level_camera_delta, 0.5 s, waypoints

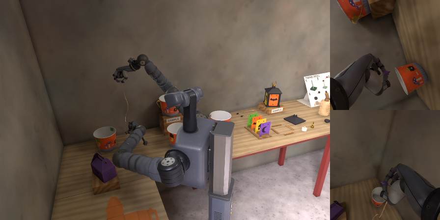R -341 482 1466, -44 87 -22, -82 -29 49, 1, tips 17 34 106, 19 56 108, 6 45 62, -10 43 56, -22 41 51. L -334 857 1483, -86 38 35, -38 0 -93, 0, tips 18 -34 106, 19 -56 107, 7 -43 70, -10 -40 62, -21 -40 56. Base. Camera 1063, -3 43 90, 100 7 0

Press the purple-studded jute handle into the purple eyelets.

R516571462498496496499t501507497i501492496m500500500r499500500l500500500 L493476398496458457499t502483491i504517489m500500495r500499495l500500497
